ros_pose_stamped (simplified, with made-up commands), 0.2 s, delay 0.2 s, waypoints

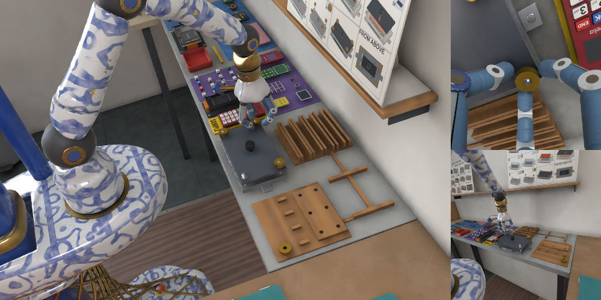R 513 59 902, -1 0 -100, 88 47 -1, 31, tips 0 -23 146, 22 11 147, -20 10 146. Base. Camera 189 -841 1695, 18 72 -68, 91 -38 -17
pose: {position: {x: 0.5134, y: 0.0595, z: 0.9015}, orientation: {x: -0.514, y: -0.858, z: 0.004, w: 0.003}}
gripper: {position: 0.0305}
thumb: {thumb_x: 0.0000, thumb_y: -0.0231, thumb_z: 0.1459}
index: {index_x: 0.0218, index_y: 0.0112, index_z: 0.1468}
middle: {middle_x: -0.0198, middle_y: 0.0102, middle_z: 0.1459}
base: {forward: 0.0000, left: 0.0000, turn_left: 0.000}

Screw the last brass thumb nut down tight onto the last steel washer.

pose: {position: {x: 0.5123, y: 0.0569, z: 0.9182}, orientation: {x: -0.514, y: -0.858, z: 0.004, w: 0.004}}
gripper: {position: 0.0336}
thumb: {thumb_x: 0.0000, thumb_y: -0.0251, thumb_z: 0.1469}
index: {index_x: 0.0216, index_y: 0.0124, index_z: 0.1467}
middle: {middle_x: -0.0213, middle_y: 0.0122, middle_z: 0.1460}
base: {forward: 0.0003, left: 0.0001, turn_left: 0.000}
